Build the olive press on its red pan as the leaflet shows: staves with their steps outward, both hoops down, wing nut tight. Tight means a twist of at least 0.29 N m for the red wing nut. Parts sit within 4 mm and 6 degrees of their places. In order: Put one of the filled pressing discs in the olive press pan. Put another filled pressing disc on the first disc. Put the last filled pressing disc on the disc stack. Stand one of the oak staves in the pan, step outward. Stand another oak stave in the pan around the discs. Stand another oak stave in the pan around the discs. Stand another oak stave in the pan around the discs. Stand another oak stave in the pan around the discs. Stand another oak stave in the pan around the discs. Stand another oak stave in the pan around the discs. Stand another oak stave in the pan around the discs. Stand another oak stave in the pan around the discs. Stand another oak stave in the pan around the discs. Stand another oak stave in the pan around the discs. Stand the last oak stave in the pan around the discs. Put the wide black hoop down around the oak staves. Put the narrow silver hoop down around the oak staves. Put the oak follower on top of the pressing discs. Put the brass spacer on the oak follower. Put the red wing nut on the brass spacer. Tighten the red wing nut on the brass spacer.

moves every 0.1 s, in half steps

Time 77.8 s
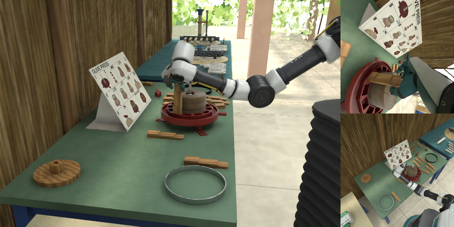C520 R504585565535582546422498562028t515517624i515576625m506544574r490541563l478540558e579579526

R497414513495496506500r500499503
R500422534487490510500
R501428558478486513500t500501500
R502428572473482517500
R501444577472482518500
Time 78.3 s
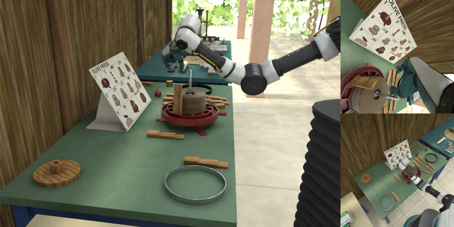C520 R502567577521591535416499554026t515518625i515575625m506544574r490540566l479539559e576570539

R501466571473482517500
R500494565474484515500
R500516562476484514500
R498540561474484512500
R500558562473484511500
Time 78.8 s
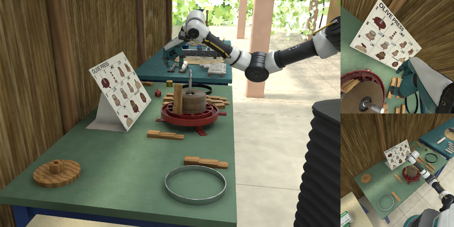C520 R501571593507598516409500541026t515518625i515575625m506544574r490540566l479539559e587565564

R501566561474486509500
R501566555477488509500
R499550541482490509500
R501532527488494505500
R501514514495496503500
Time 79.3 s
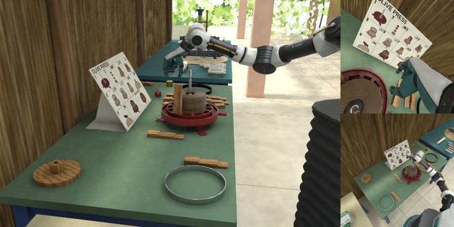C520 R500584604501600500405501533026t515518625i515575625m506544574r490540566l479539559e598560577

R503504505
hold
hold
hold
hold
R503496497 B500498501
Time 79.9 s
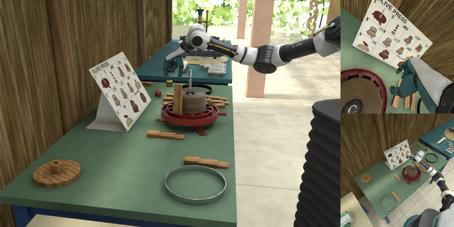C520 R500585604500600500405500532026t515518625i515575625m506544574r490540566l479539559e599560578

B499494501
B498490502
B497486503
B497482504
B497479505
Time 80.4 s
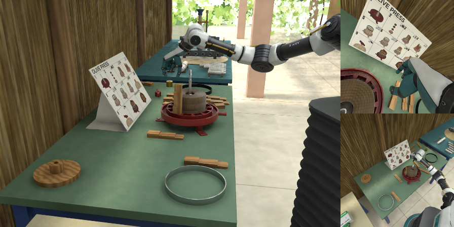C520 R498585610500600500405500531026t515518625i515575625m506544574r490540566l479539559e597560584

B496476505
B495473506
B495470507
B494467507
B494464508
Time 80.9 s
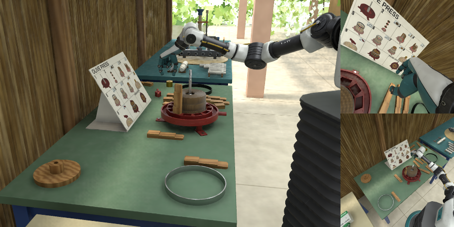C520 R494585622500600500404500529026t515518625i515575625m506544574r490540566l479539559e593560597

B494461509
B493459509
B493458509
B493456510
B492454510
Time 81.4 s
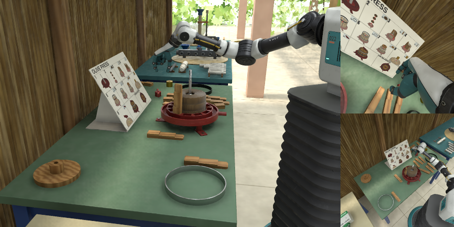C520 R486585639500600500403500525026t515518625i515575625m506544574r490540566l479539559e587560618

B492454510
B492453510
B492452511
B492451511
B492451511
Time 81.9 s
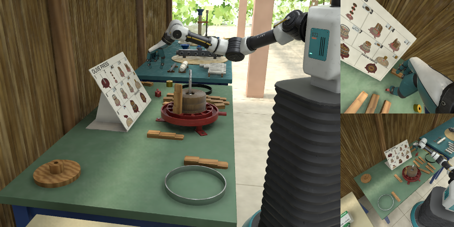C520 R477585658500600500402500521026t515518625i515575625m506544574r490540566l479539559e579560641

B492452510
B492453510
B492454510
B493455510
B493456510
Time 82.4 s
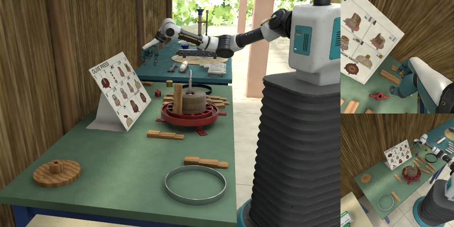C520 R467585676500600500402500518026t515518625i515575625m506544574r490540566l479539559e570560663

B493458510
B493460509
B494463508
B494465508
B494468507
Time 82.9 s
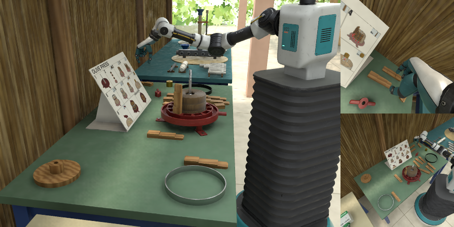C520 R459585691500600500401500514026t515518625i515575625m506544574r490540566l479539559e561560681

B495471506
B496475505
B496478505
B497481505
B497485504
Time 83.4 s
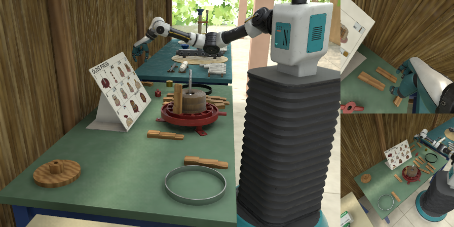C520 R454585699500600500401500513026t515518625i515575625m506544574r490540566l479539559e556560693

B498488502
B499492501
B499496501
hold
hold
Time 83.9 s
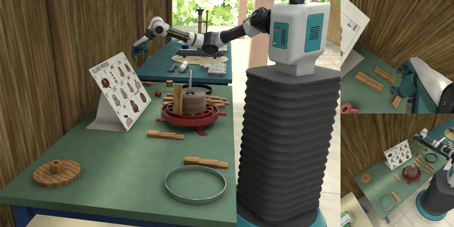C520 R453585701500600500401500512026t515518625i515575625m506544574r490540566l479539559e554560696

hold
hold
R503512497
R502530491
R502554486
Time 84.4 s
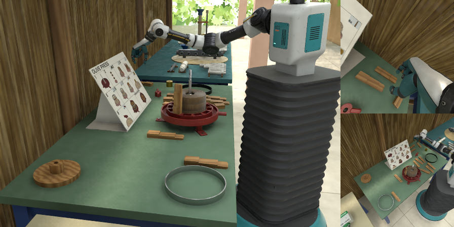C520 R452589700500600500401500512026t515518625i515575625m506544574r490540566l479539559e555561695

R501568480
R501578477500498500500
R500576479
R501562483
R502542488
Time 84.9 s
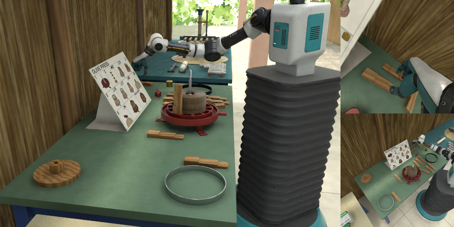C520 R452608696500600500401500511026t515518625i515575625m506544574r490540566l479539559e556570690

R502520494
R503508497
hold
hold
hold
R505512504
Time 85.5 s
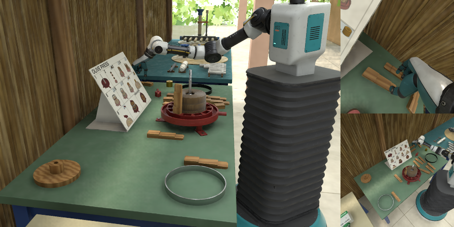C520 R452610695500600500401500511026t515518625i515575625m506544574r490540566l479539559e556571688

R508534509499500502500
R510554513
R508562515500502500500
R507556511500502500500
R505544504
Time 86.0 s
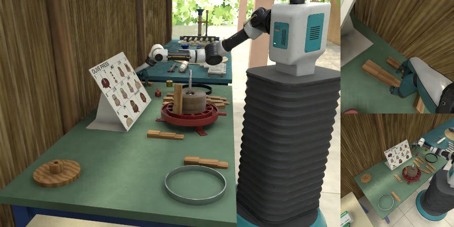C520 R453624698500600500401500512026t515518625i515575625m506544574r490540566l479539559e557575686

R504532501
R504524498
R504512498
R503502500
hold
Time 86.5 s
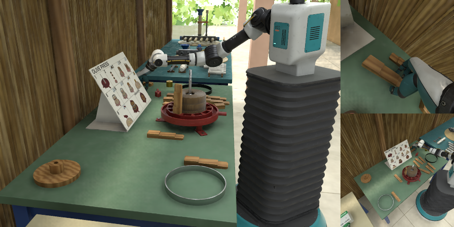C520 R453630699500600500401500512026t515518625i515575625m506544574r490540566l479539559e557576684

Rt500505500i500495500
hold
Rt500505500i500495500
Rt500505500i500495500
Ri500495500
Rt500502499i500498499
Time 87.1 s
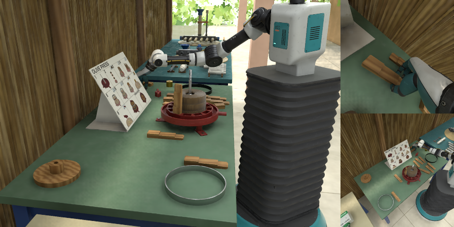C520 R453630699500600500401500512018t515523625i515570625m506544574r490540566l479539559e557576684

Rt500505499i500495499m500500498r500501498l500500498
Rm500500497r500500497
Rt500506499i500494499m500500497r500500497l501500497
Rm500500497r500500497
Rm500500497l500501498
Rm500500497r500501498l500501498
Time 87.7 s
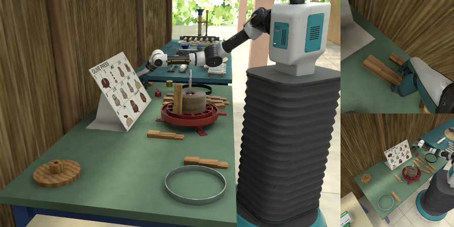C520 R453630699500600500401500512017t515524624i515569625m507544569r490540561l479540556e557576684

R503488500503500500500
R504474498510500501500
R504458495517500498500
R502444494525500498500
R501436493529500496500
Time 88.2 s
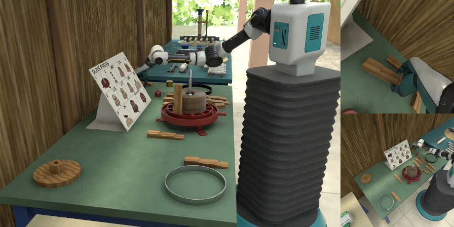C520 R453622699501599513401499512017t515524624i515569625m507544567r490541560l479540555e557576684

R501434493529500496500
R502436494529500496500
R502434494531500497500
R502440494529500496500
R502448494527500496500
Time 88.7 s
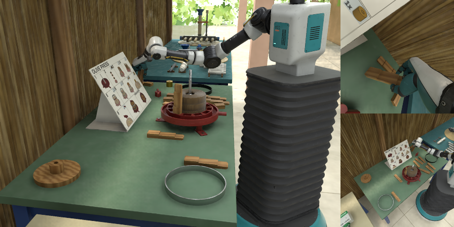C520 R453606698504592538401500512017t515524624i515569625m507544567r490541560l479540555e554577678

R502464494527500496500
R502482494529500496500
R502496494529500496500
R502498494527500496500
R503498497520500498500
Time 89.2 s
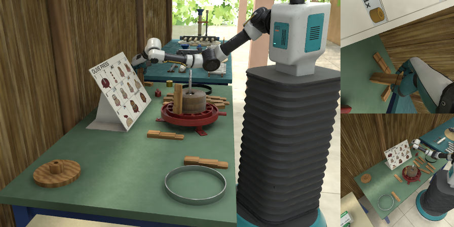C520 R453603698508581558401500512017t515524624i515569625m507544567r490541560l479540555e552579670

hold
R503496500504500501500
hold
hold
hold
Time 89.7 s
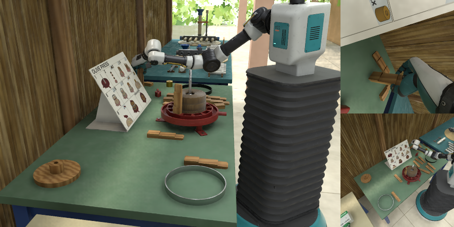C520 R453603698507579561401500512017t515524624i515569625m507544567r490541560l479540555e552580668

R504480498t500510498i502490498
R504462498t500517496i503483496m500500499r500501498l500500499
R504440498498498499500t501521494i503480494m500501498l500501498
R504430495497494497500t501521494i502480494m500500497r500501497
R506430487494486495500t502521494m500500497l500501498
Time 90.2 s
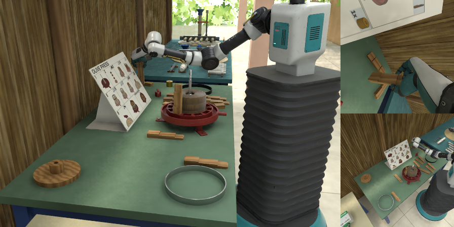C520 R453592697506580560400501509016t514525624i515568625m507544565r490542558l478541553e550577670

R508436478491476489500m500501498r500501498
R510434466486464483500m500501498
R512430461485456477500
R514432455486450476500
R515438450486444476500
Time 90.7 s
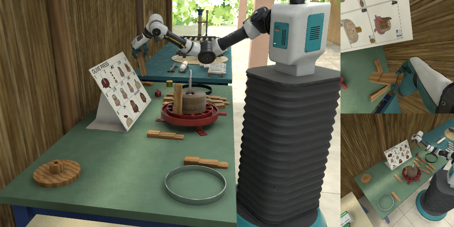C520 R455577688500585552405517473016t514525624i515568625m507545563r490543557l478542552e546570675

R518448444488440477500
R523458438488434480500
R527472434489430483500
R528482432487428487500
R531486429488426490500
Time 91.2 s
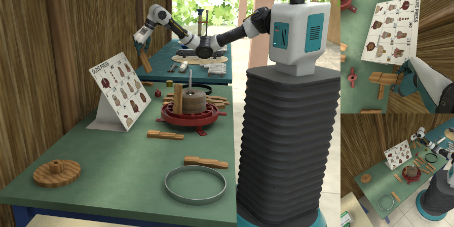C520 R460570672486590541440525424016t514525624i515568625m507545563r490543557l478542552e544563678

R535484430488426493500
R539480431487426497500
R544478432486428498500
R546478432486428501500
R548482433485426503500
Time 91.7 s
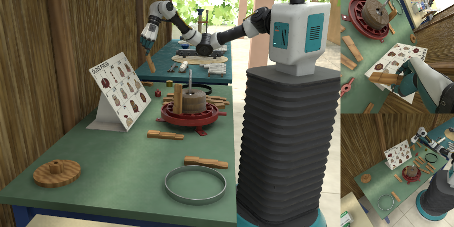C520 R469566654467593516499517401016t514525624i515568625m507545563r490543557l478542552e545561683

R553492437483428504500
R556502440481428507500
R559514442481430510500
R562524445481432510500
R565532447478434510500
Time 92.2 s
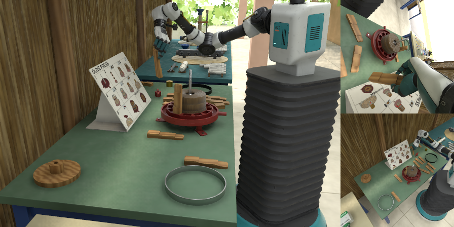C520 R483569638461590480556506417016t514525624i515568625m507545563r490543557l478542552e549560689

R561536452478438510500
R553534458481446507500
R545528465483454504500
R532518474487468503500
R518510484492480501500
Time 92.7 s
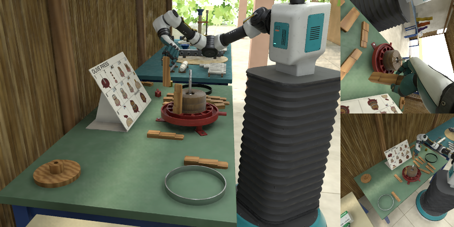C520 R494576628469583453584500445016t514525624i515568625m507545563r490543557l478542552e553564690

R511502493
R505498497
R503496500500500500500
hold
hold
B498499502
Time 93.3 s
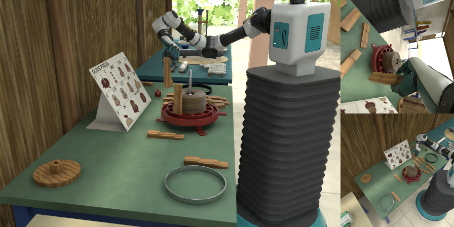C520 R494576627471582451585499447016t514525624i515568625m507545563r490543557l478542552e553565690

B492496510
B483492520
B473488530
B466485538
B460481546
